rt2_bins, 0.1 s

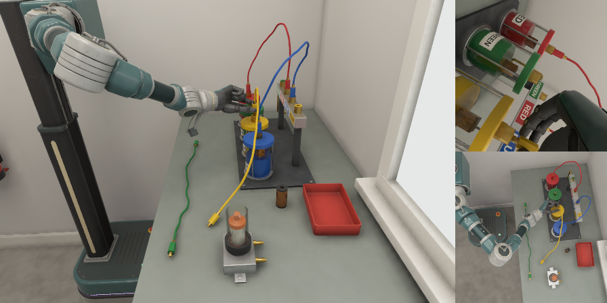R 621 -146 984, 97 -10 -23, 9 99 -4, 11, tips 16 32 124, 24 58 125, 6 58 125, -10 43 56, -22 42 51. Base. Camera 539 -1080 1356, 0 87 -49, 100 -2 -5

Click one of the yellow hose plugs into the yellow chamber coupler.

0 127 128 127 128 128 128 255 128 128 128 128 128 128 128 128 128 128 128 128 128 128 128 128 128 128
